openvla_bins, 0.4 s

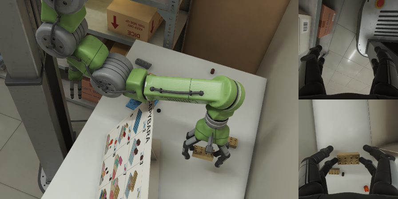R 163 166 987, -10 72 69, -96 -24 11, 74, tips 18 -45 146, 18 45 146, -18 37 147, -18 -37 147. L -367 -78 1668, -15 51 85, 7 86 -50, 126, tips 18 74 147, 18 -74 147, -18 -74 147, -18 74 147. Base. Camera 1815, 6 -61 -79

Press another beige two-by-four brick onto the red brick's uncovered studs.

98 76 174 133 79 64 150 128 128 128 128 128 128 128 128 128 128 128 128 128 128 128 128 128 128 255 128 128 128 128 128 128 128 128 128 128 128 128 128 128 128
